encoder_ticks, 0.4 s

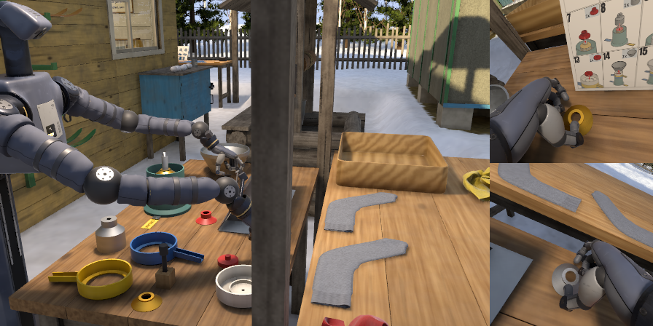R joints 61 17 -58 41 42 -44 48, 773 -187 23, 9 29 -95, 95 -30 0, 28, tips 16 17 106, 16 77 107, 6 43 74, -10 40 66, -21 39 59. L joints 46 50 -49 74 59 -46 35, 660 353 46, 6 -30 -95, -98 -20 0, 27, tips 16 -18 106, 16 -76 107, 6 -43 74, -10 -40 66, -21 -39 60. Torso joints 640. Base. Camera 669 -1314 614, 3 96 -29, 100 -3 -1
2740,2244,1389,2519,2530,1549,2597,28,16,17,106,16,77,107,6,43,74,-10,40,66,-21,39,59,2569,2617,1490,2894,2720,1522,2441,27,16,-18,106,16,-76,107,6,-43,74,-10,-40,66,-21,-39,60,640,0,0,2048

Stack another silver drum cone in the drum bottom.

2736,2233,1391,2491,2531,1569,2586,27,16,19,106,16,75,107,6,44,74,-11,40,66,-21,39,59,2569,2617,1490,2894,2721,1523,2440,27,16,-18,106,16,-76,107,6,-44,75,-10,-40,66,-21,-39,60,640,0,0,2048
